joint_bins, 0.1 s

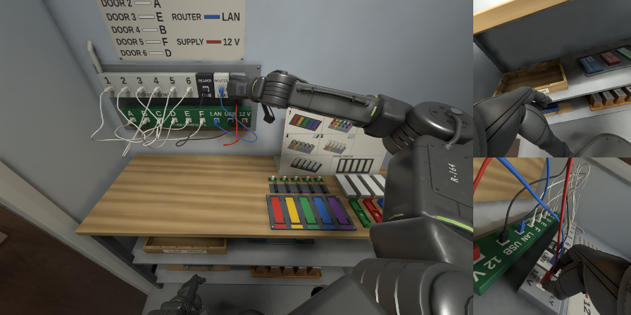R joints 112 63 -100 109 38 -36 -18, 638 -266 1153, 89 -40 -21, 41 91 0, 0, tips 13 31 104, 13 48 105, 6 38 53, -9 36 47, -19 35 43. L joints -29 3 -26 126 0 -68 23, 263 17 662, -23 -32 -92, -97 13 20, 81, tips 13 10 103, 18 -89 104, 3 -90 105, -11 -90 102, -24 -88 86. Torso joints 647. Base. Head -24 40. Camera 125 -34 1328, 70 -31 -64, -41 -91 0

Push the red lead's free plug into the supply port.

128 127 128 127 128 129 128 0 128 128 128 128 128 128 128 128 128 128 128 128 128 128 128 128 128 128 128 128 128 128 255 128 128 128 128 128 128 128 128 128 128 128 128 128 128 128 128 128 128 128 128 128
